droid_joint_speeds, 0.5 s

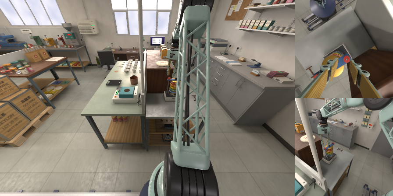R joints 48 43 73 0 65 33, 638 -685 339, -1 0 -100, 99 16 -1, 45. Torso joints 224. Base. Camera 46 155 805, 59 -50 -63, -65 -76 0

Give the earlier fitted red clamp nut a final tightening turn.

[-0.03, 0.03, 0.06, 0.00, -0.08, -0.70, 0.74, 0.000, 0.000, 0.000, 0.000]
